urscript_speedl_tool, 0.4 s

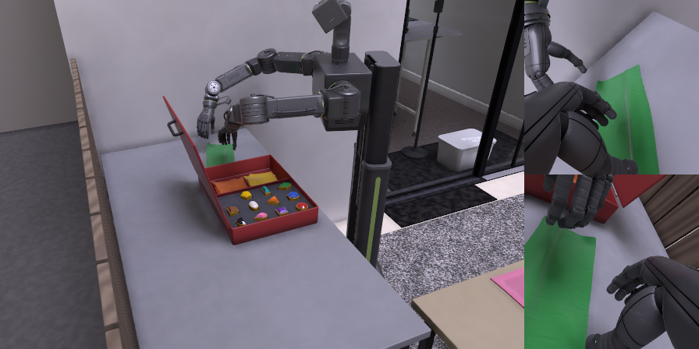R -254 860 1843, 0 100 0, -32 0 -95, 51, tips 13 8 104, 18 71 105, 3 71 105, -11 72 102, -23 73 92. L -149 861 1725, 0 100 0, 48 0 -88, 51, tips 13 -8 104, 18 -71 105, 3 -72 105, -11 -72 102, -23 -73 92. Base. Camera 951, -1 51 86, 100 2 0

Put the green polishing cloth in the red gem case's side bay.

speedl(in_tool([0.016, 0.052, 0.004, 0.00, 0.00, -0.50]), a=5) # right
rq_move(96) # right
set_thumb([0.000, 0.000, 0.000]) # right
set_index([0.000, 0.000, 0.000]) # right
set_middle([0.000, 0.000, 0.000]) # right
set_ring([0.000, 0.000, 0.000]) # right
set_little([0.000, 0.000, 0.000]) # right
speedl(in_tool([0.017, -0.037, 0.005, 0.00, 0.02, 0.48]), a=5) # left
rq_move(94) # left
set_thumb([0.000, 0.000, 0.000]) # left
set_index([0.000, 0.000, 0.000]) # left
set_middle([0.000, 0.000, 0.000]) # left
set_ring([0.000, 0.000, 0.000]) # left
set_little([0.000, 0.000, 0.000]) # left
set_base([0.000, 0.000, 0.000])
